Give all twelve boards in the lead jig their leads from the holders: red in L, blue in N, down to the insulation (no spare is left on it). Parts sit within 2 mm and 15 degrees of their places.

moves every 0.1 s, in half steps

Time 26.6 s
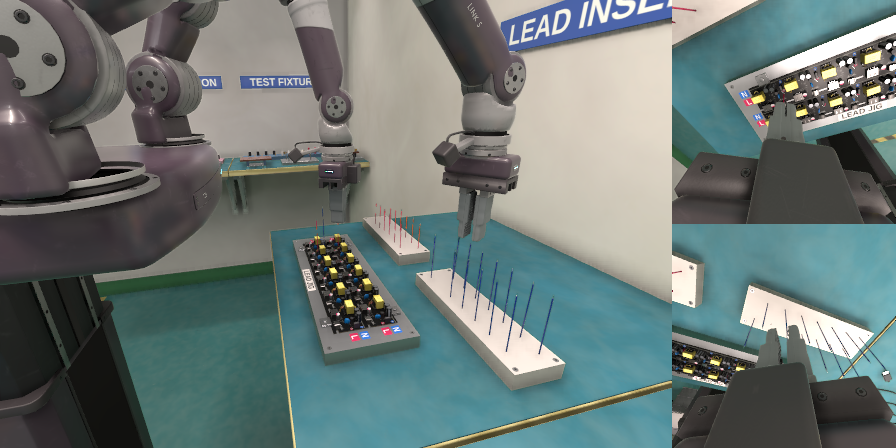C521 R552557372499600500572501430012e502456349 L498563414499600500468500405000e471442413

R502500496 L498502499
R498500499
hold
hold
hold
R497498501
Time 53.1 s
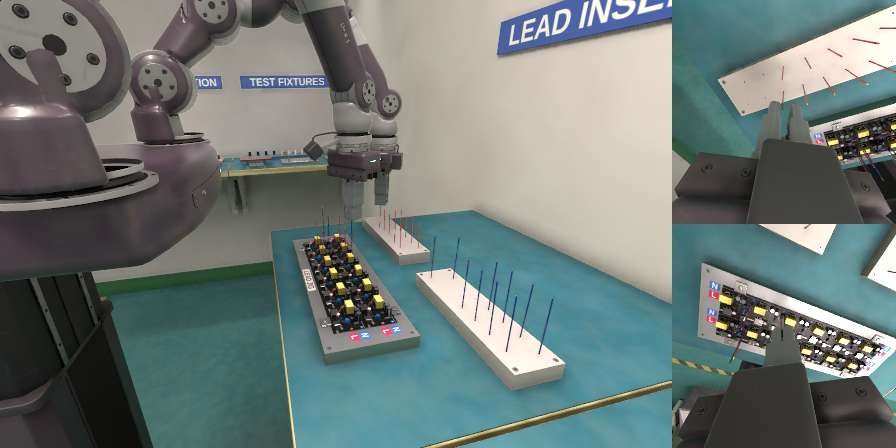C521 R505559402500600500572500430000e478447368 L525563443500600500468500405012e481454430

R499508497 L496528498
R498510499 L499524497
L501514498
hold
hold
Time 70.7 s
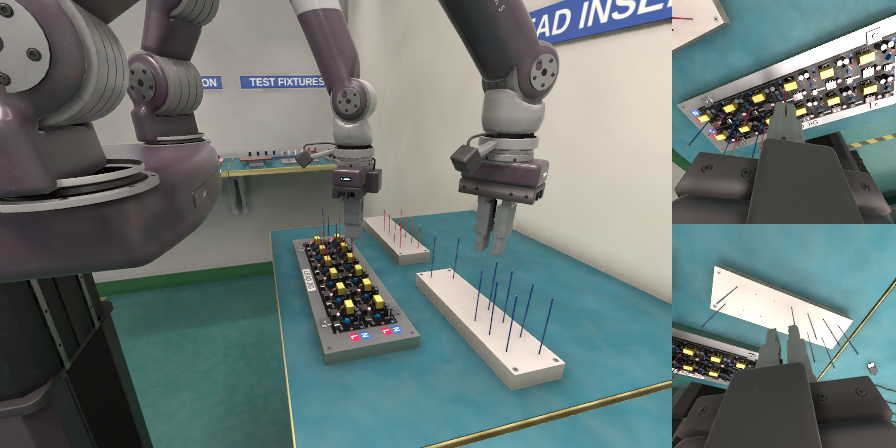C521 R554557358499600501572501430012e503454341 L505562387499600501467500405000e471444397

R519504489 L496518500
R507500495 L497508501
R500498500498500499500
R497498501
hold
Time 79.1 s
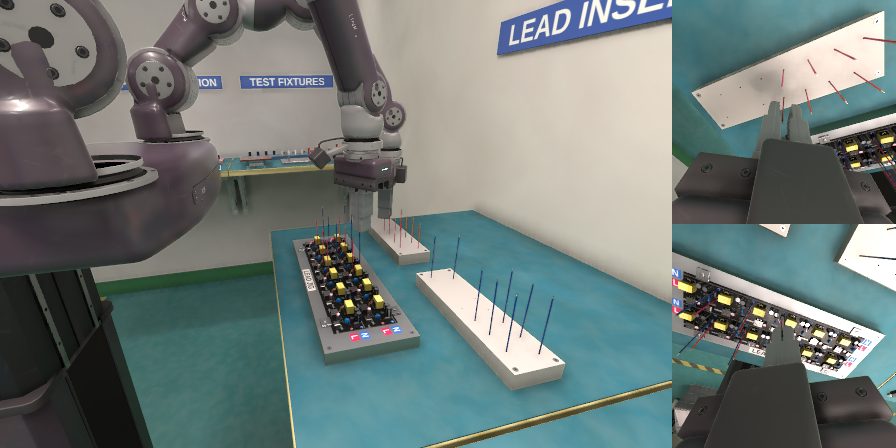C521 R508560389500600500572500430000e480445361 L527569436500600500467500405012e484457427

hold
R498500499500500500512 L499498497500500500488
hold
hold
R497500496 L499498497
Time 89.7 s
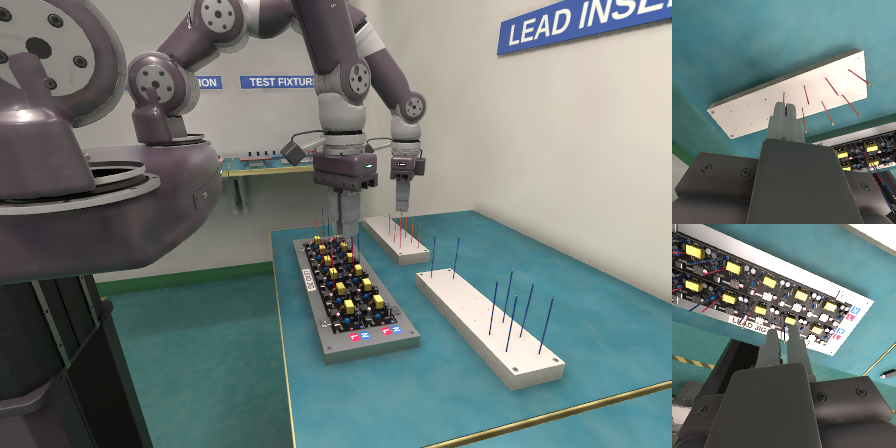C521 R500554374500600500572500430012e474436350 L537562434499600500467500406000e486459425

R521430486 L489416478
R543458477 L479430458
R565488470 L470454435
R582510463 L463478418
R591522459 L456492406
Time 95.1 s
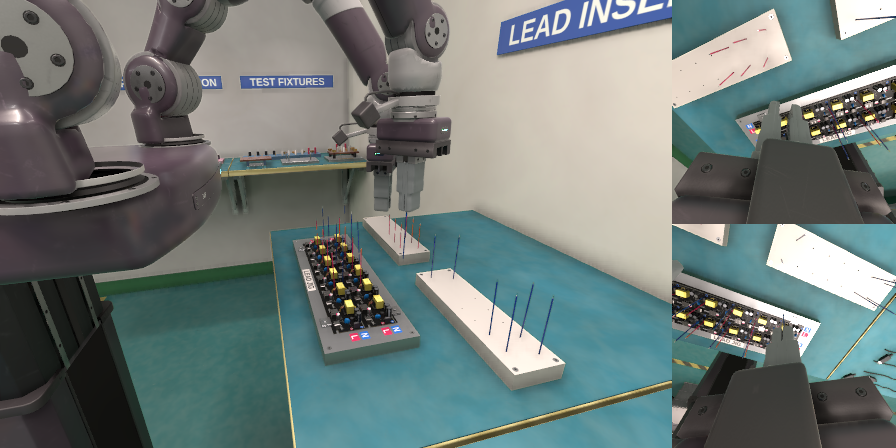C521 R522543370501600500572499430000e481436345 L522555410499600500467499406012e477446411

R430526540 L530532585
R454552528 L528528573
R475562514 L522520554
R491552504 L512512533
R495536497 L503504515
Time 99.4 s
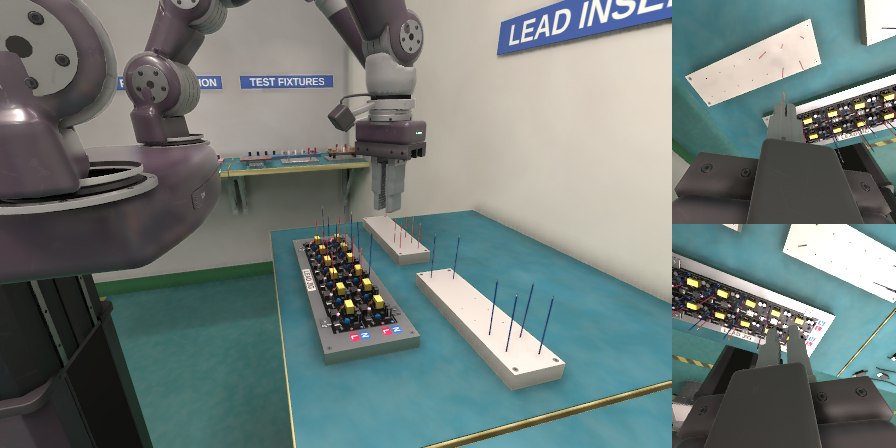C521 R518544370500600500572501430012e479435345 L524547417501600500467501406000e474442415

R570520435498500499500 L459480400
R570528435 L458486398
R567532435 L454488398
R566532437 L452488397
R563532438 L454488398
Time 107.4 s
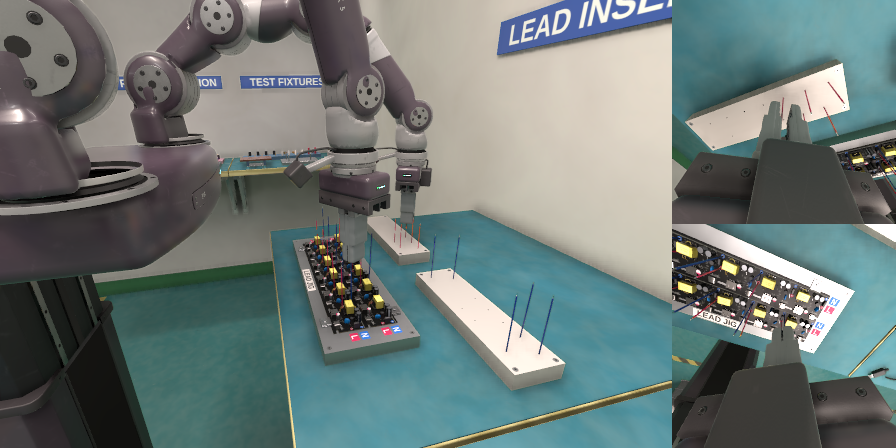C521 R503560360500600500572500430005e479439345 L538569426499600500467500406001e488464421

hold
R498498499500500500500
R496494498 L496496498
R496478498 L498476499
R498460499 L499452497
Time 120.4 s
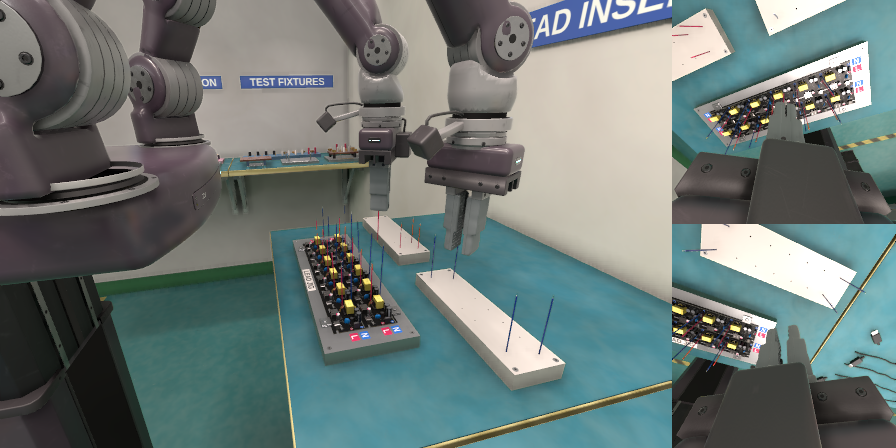C521 R539551344499600500572501430012e492441333 L514545376500600501467501406000e468440395

R557528455 L460484399
R550524460 L461484401
R539520468 L461484401
R530514477 L462496408
R520510483 L468516423
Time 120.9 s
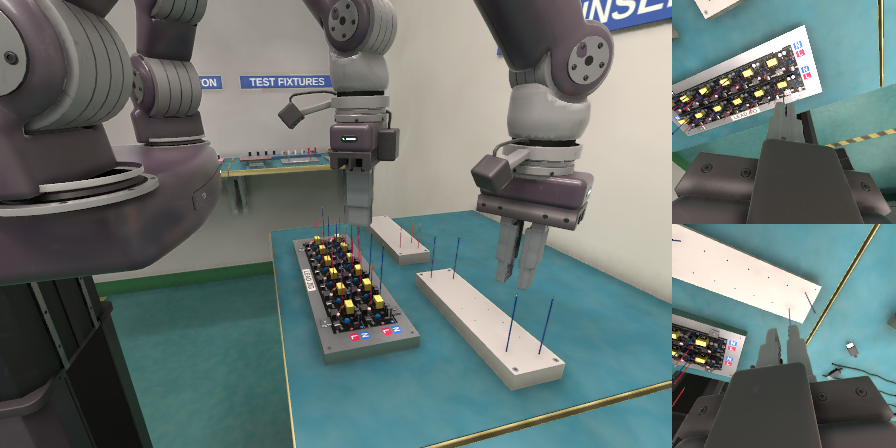C521 R551556335499600500572501430012e501450328 L505543351500600501467501406000e462440382

R511506492 L478546446
L486576470
R499500502 L492582489
L495568497
L497546501
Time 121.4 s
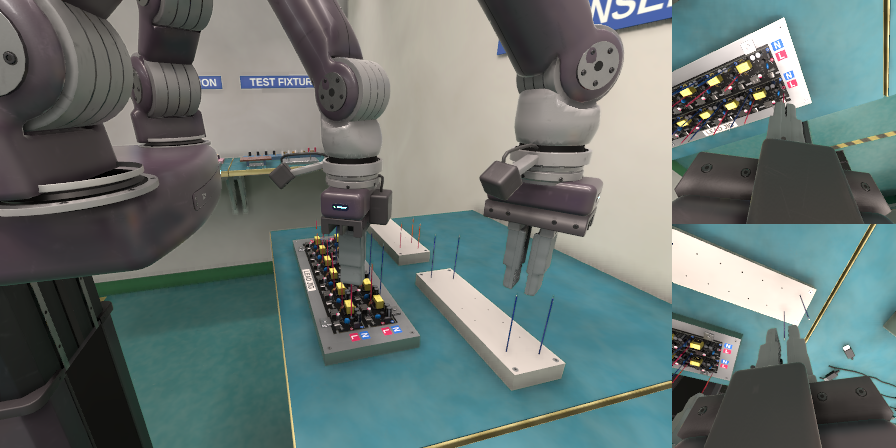C521 R552557335499600500572500430012e502452328 L502560344499600501467501406000e466451373

L496528503
L496516503
hold
hold
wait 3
R496496503
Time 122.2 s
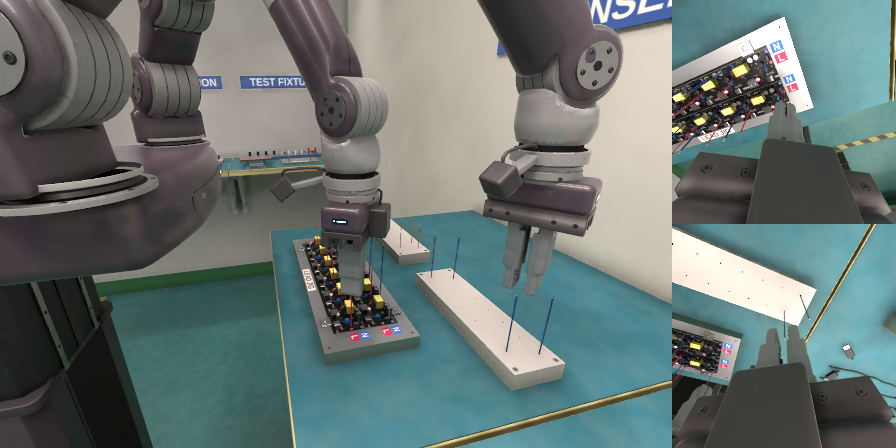C521 R552557335499600500572500430012e502452328 L502564345499600501467500406000e468454373

L498500504
R496498503
L496498503
hold
R496500503 L497498501
R495512502 L501502498
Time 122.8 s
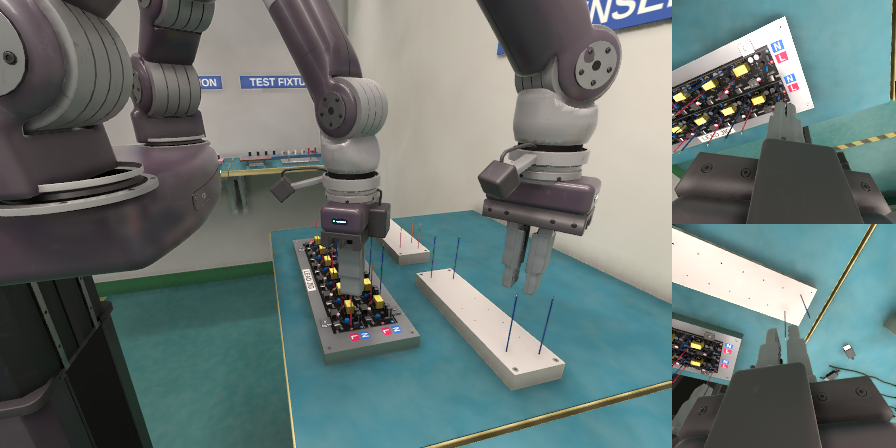C521 R552557335500600500572500430012e502452328 L502564345499600501467500406000e468454373

R496524500 L501506498
R496526500 L499508502
R497522501 L496508503
R500514500
hold
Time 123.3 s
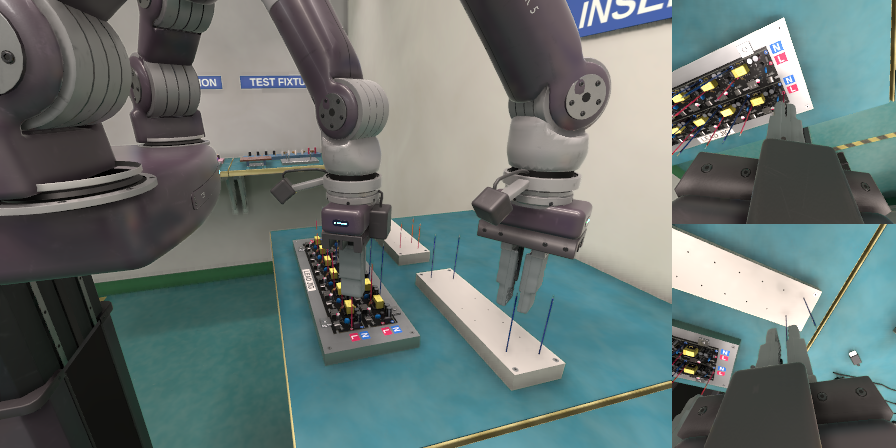C521 R551564335499600500572500430012e504455328 L503564345499600501467500406000e468454372

hold
hold
L496502503
L498498504
L499494502
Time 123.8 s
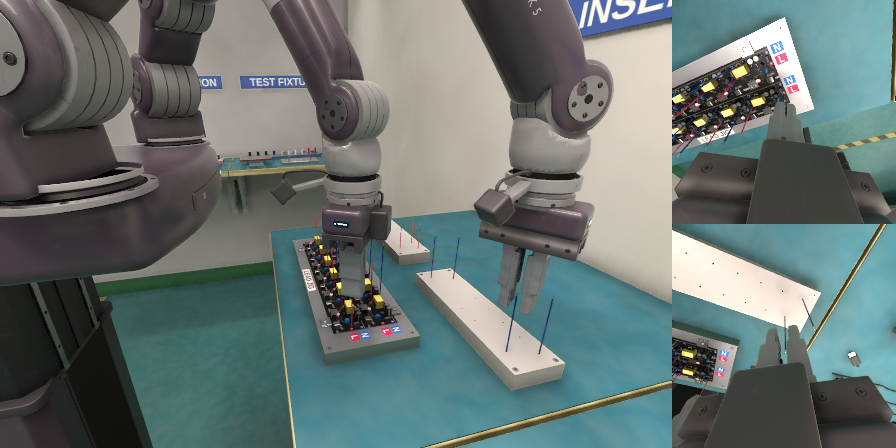C521 R551564334499600500572500430012e504455328 L503564345499600501467500406000e468454373

L497494501
hold
R496498503
hold
L496504503
L494508504
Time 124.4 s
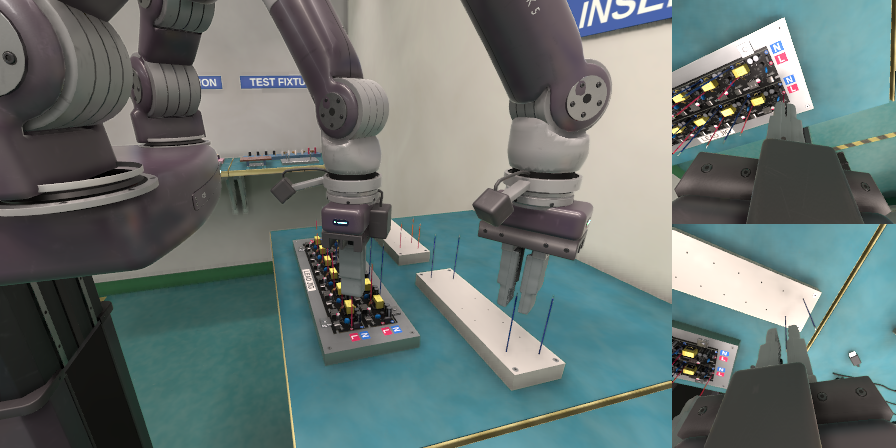C521 R551564335499600500572500430012e504455328 L502564345499600501467500406000e468454373

L495506502
L497502501
hold
hold
R497498501500500500488 L497500501498500499512
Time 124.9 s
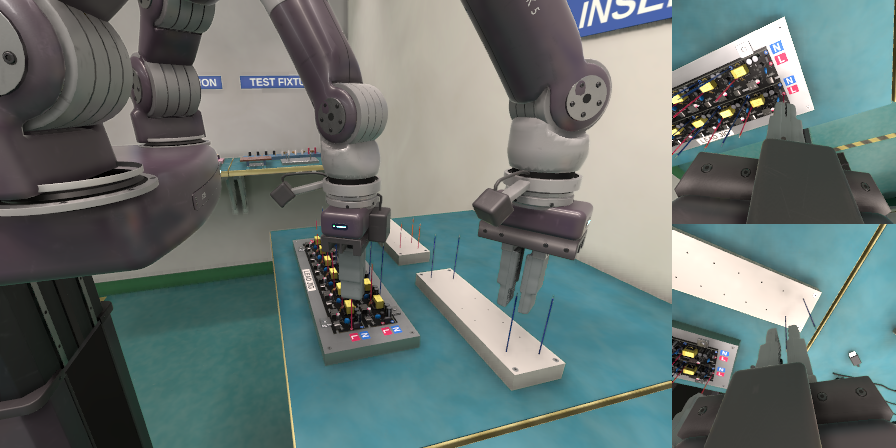C521 R551564335499600500572500430012e504455328 L502565345500600500467500406003e468455372

hold
hold
hold
R496488503 L498486504
R496472503 L498466504
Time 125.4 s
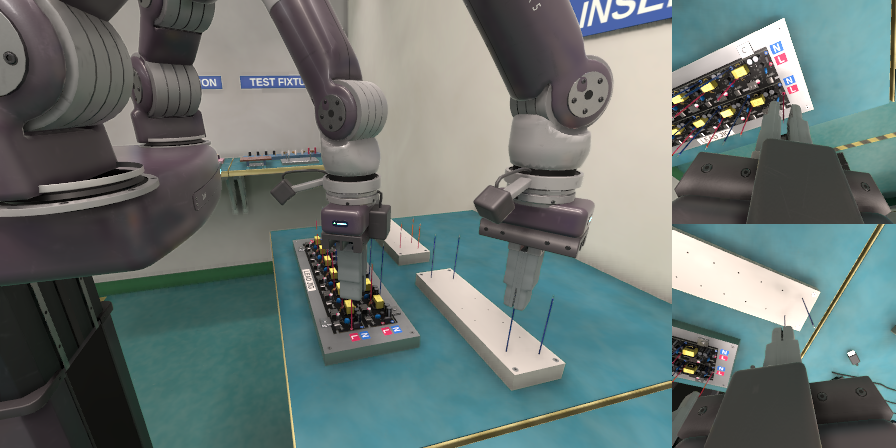C521 R551562334500600500572500430000e504455328 L503563345500600500467500406012e468454373

R496452503 L499444506
R491434504 L505422516
R480430508500500500500 L517426538
R465438511 L531450567502498501500
R446454517 L543478587
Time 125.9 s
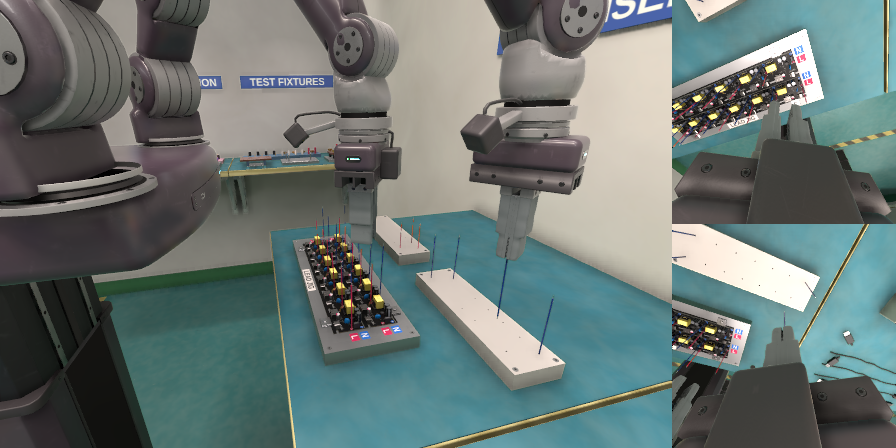C521 R546546336500600500572500430000e496443328 L508547355500600500468500405012e465443381

R428478522 L546502595
R416494524 L545516597
R409500528 L545520597
R408500527 L546520598
R408500527 L546518598
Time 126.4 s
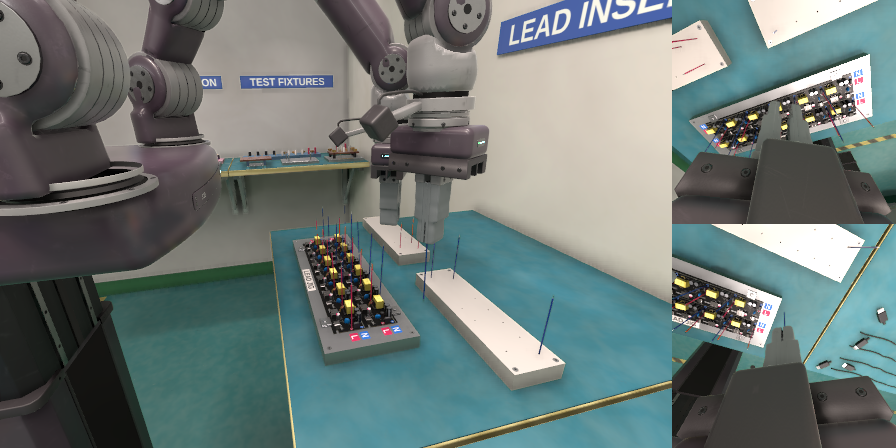C521 R523545342500600500572499430000e482434331 L521552381499600500468499405012e473446394

R412502527 L546518595
R417508525 L546520595
R434524520 L547522596
R455546513 L547522596
R477552506 L545520588
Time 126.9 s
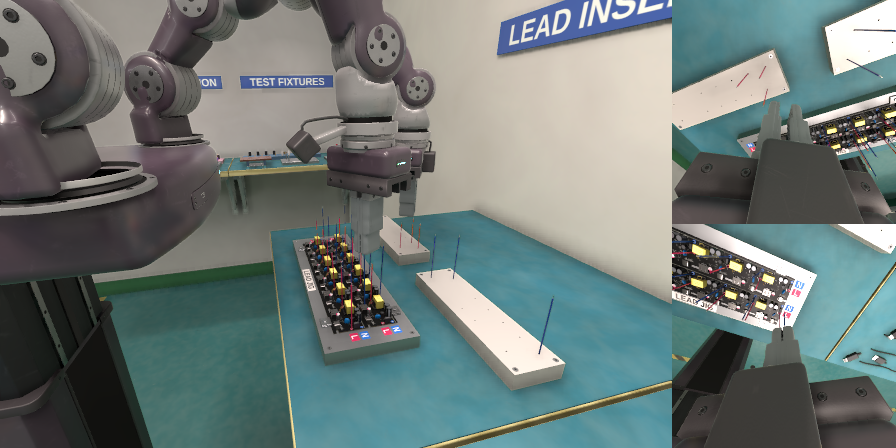C521 R506552347500600499572500430000e475432334 L534557407499600499468499405012e482453408

R490542502 L537522577
R496528500 L526522558
R496520500 L517518538
R496510500 L506512519
L501506507
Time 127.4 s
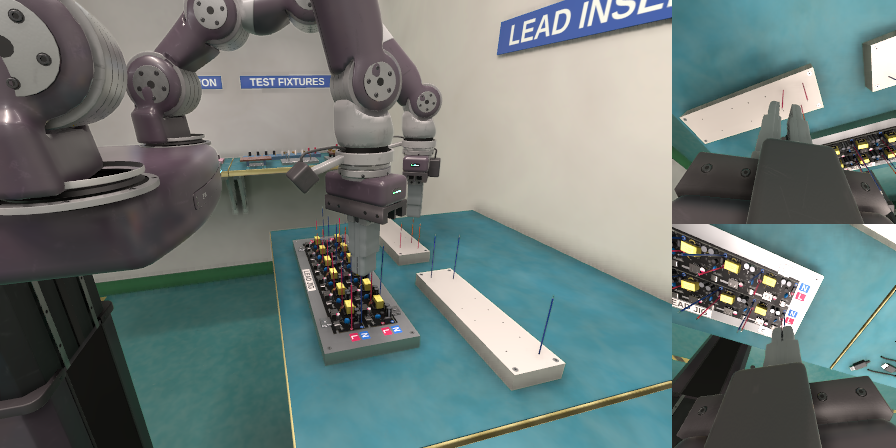C521 R506558348500600500572500430000e480437337 L540562418500600500468500405012e487460416

R498500499
hold
hold
hold
hold
R498498499 L497498496
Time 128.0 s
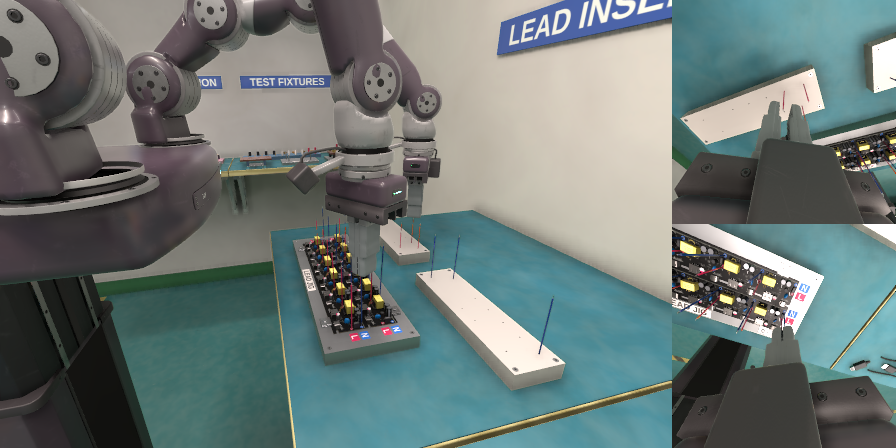C521 R506558347500600500572500430000e480437337 L540562418500600500468500405012e487461416

hold
L498498499
hold
hold
R496506498 L497512501
R497510496 L499526502
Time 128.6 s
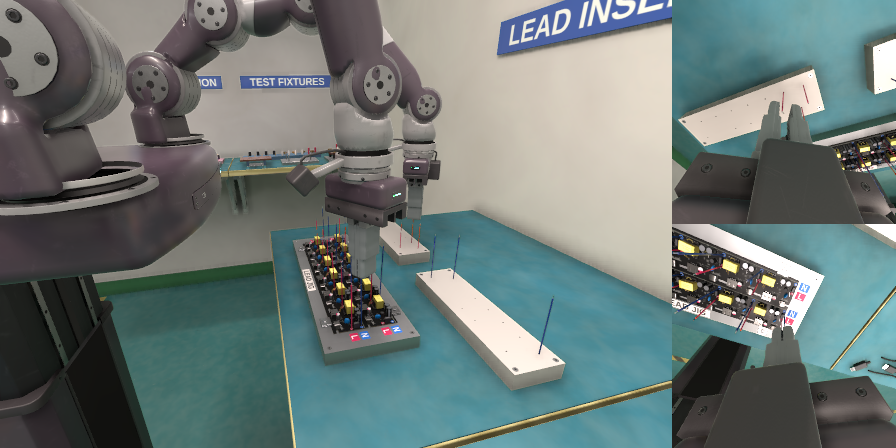C521 R506559347500600500572500430000e480437337 L540564418500600500468500405012e487462416

R498508499 L499528502
L497524501
L498514499
hold
hold
hold
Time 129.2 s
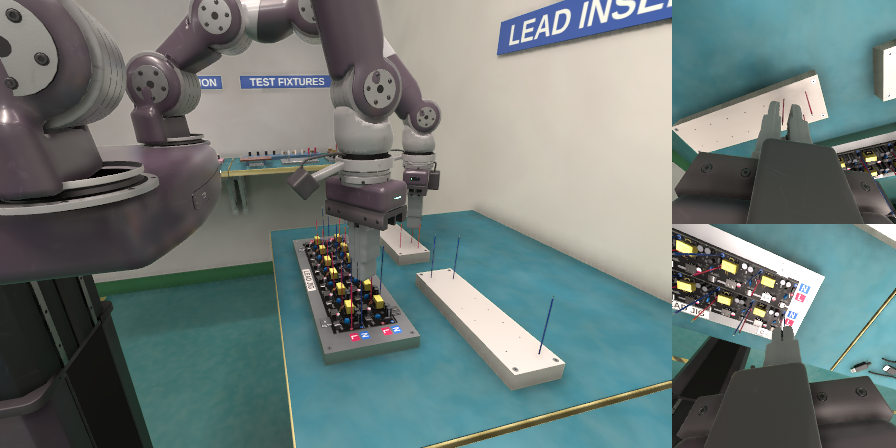C521 R506560347500600500572500430000e481438337 L541569418500600500468500405012e489465416

R498500499500500500512 L497498501500500500488
hold
hold
hold
R497490501 L498486499
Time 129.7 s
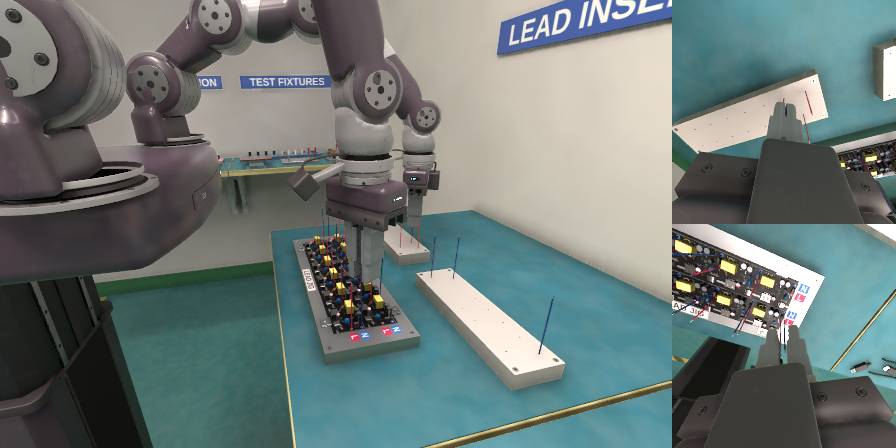C521 R506560347499600500572500430012e481438337 L541568418500600500468500405000e489465416

R497476501 L498466499
R498456499 L496444495
R501438498 L492424485
R509436496 L483428462
R524444492 L475454435
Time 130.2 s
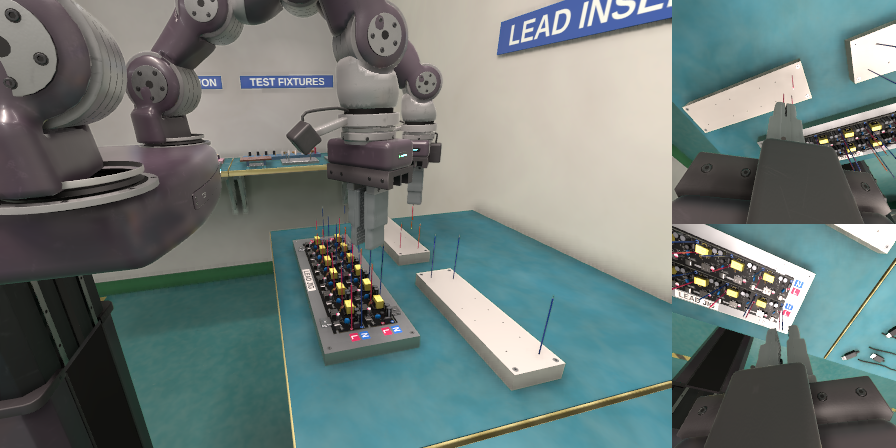C521 R508546347500600500572500430012e473431333 L538553413500600500468500405000e484455414

R544466489 L468478414
R563496483 L464488403
R574514479 L463492400
R578520479 L464494399
R578522479 L460494399
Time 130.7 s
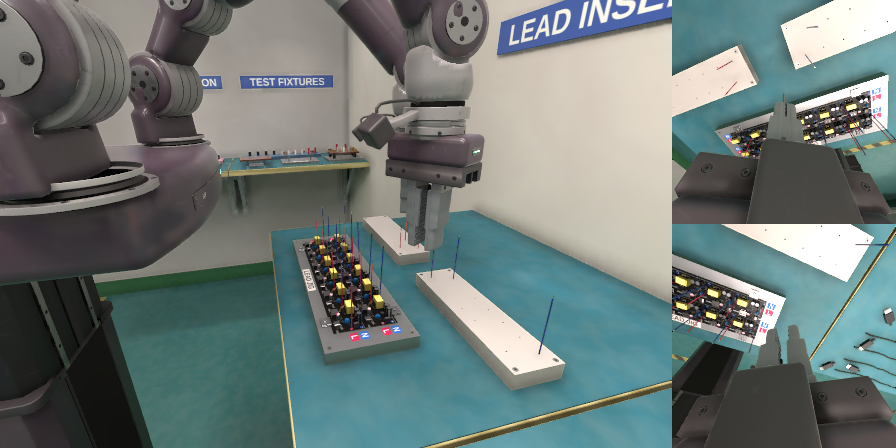C521 R527547342499600500572501430012e483435331 L529550386500600501468501405000e478448400

R578522479 L459492400
R578520479 L460492399
R578520479 L460494399
R580522480 L461494401
R577522481 L463496402
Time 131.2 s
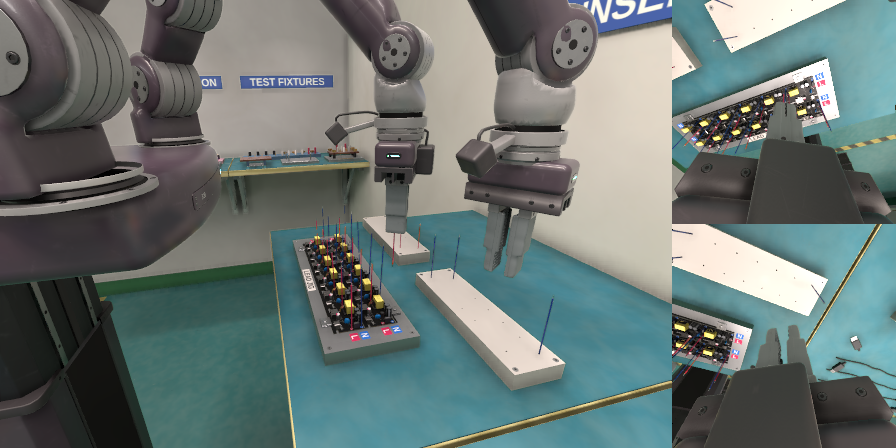C521 R547553337498600500572501430012e498447329 L519548361500600501468501405000e472447385

R566518485 L468516418
R554514487 L476546443
R539510491 L485560468
R527508496 L490556488
R514504498 L495544497
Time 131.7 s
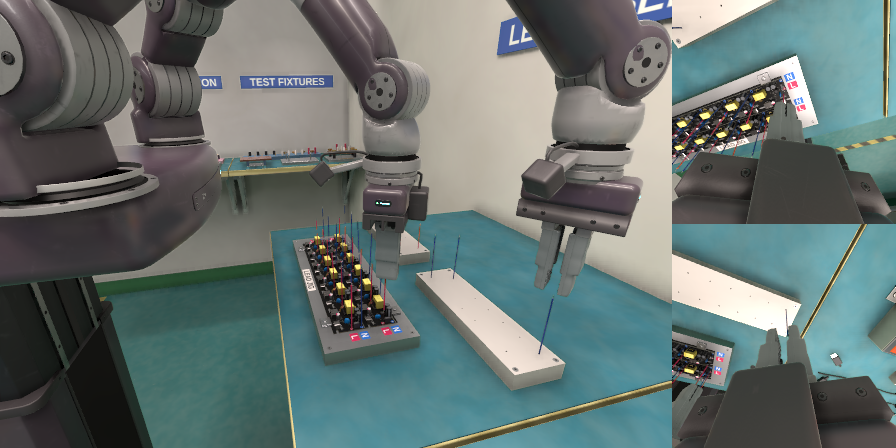C521 R561557333499600500572501430012e506457327 L514561347499600501468501405000e472455376

L495530502
R499498502 L497514501
hold
L499500502
hold
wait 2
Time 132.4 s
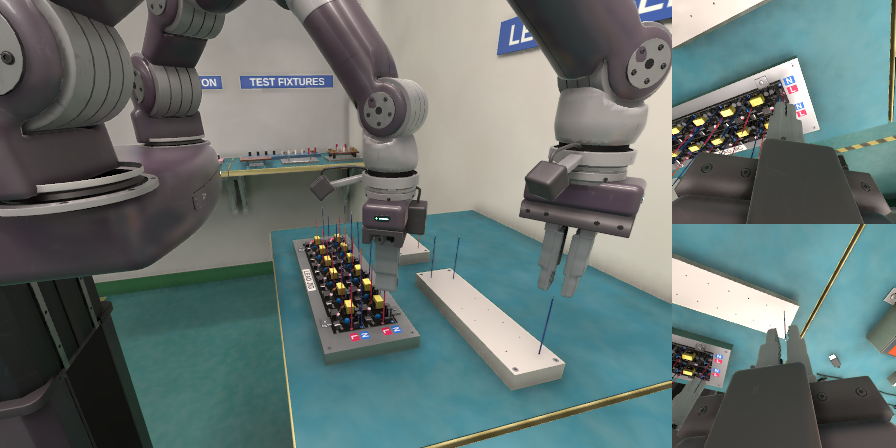C521 R562557333499600500572500430012e507457327 L514564347500600500468500405000e474458375

L496498503
R496496503
R495496504 L496498503
hold
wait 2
R496512498 L499504502
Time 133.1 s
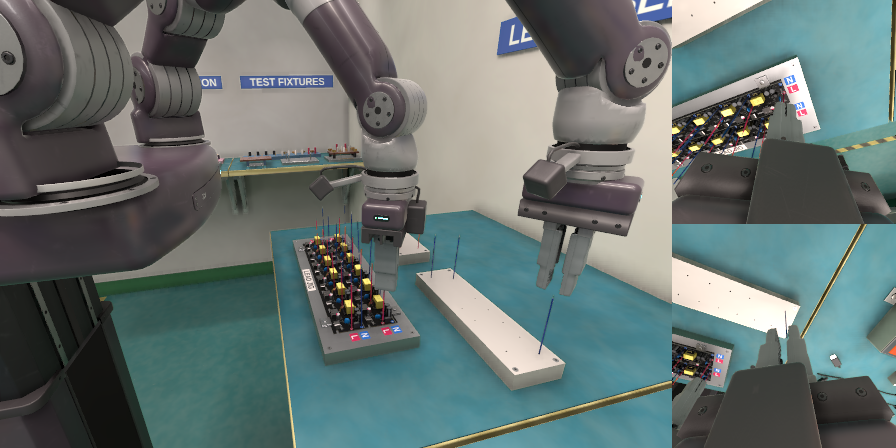C521 R561557334500600500572500430012e507457327 L514564347500600500468500405000e473458375

R495524497 L500510500
R496528498 L497508501
R497524501
R497514501
hold
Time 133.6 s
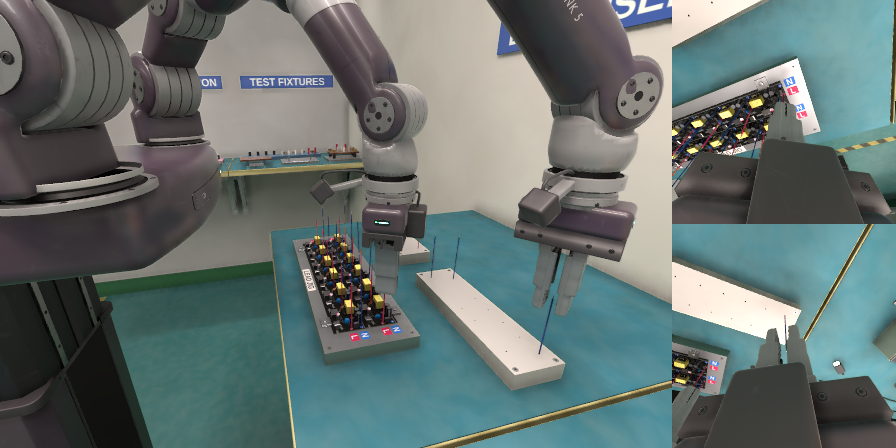C521 R561564333499600500572500430012e508461327 L514565347500600500468500405000e474459375

hold
hold
R496498503500500500488 L496500503500500500512
hold
hold
hold
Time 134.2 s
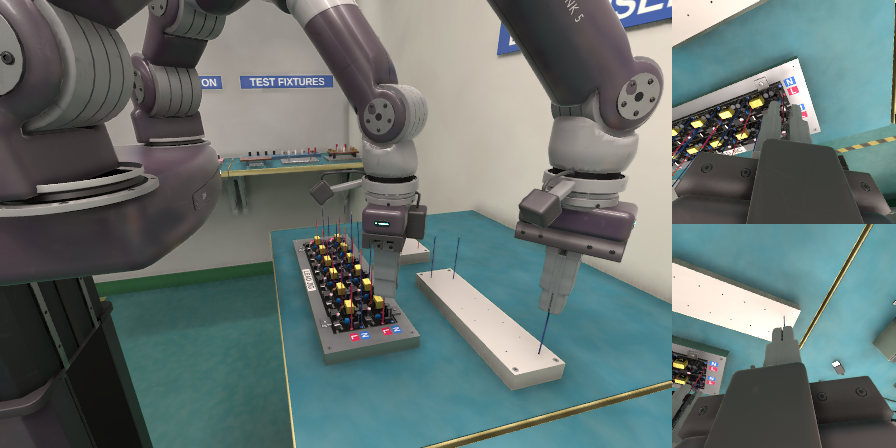C521 R561564333500600500572500430000e508461327 L514565347499600500468500405012e474459375

R496490503 L496486503
R496476503 L497466501
R496458503 L495442504
R494442504 L492420512
R487432507 L486416531
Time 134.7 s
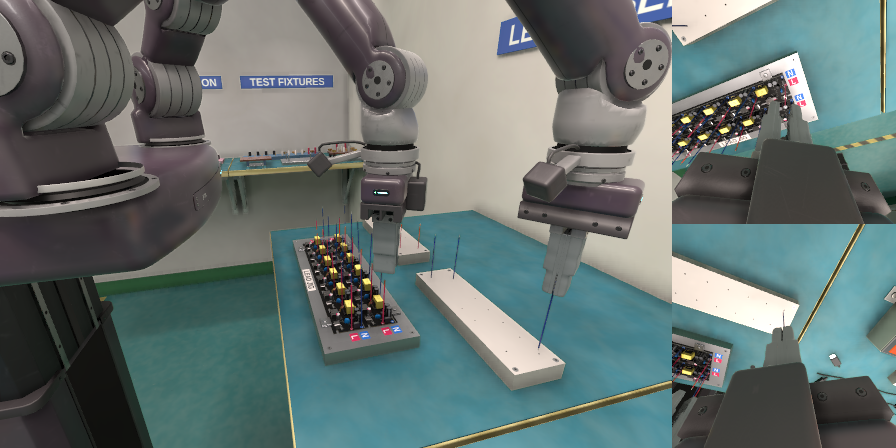C521 R561556333500600500572500430000e506456327 L514554348500600500468500405012e470451378

R475434510 L473432556
R460446517 L464450578500500500540
R443470524500500500500 L460464592500500500540
R432488528 L455472596502500501540
R424496531 L454474598502500501518
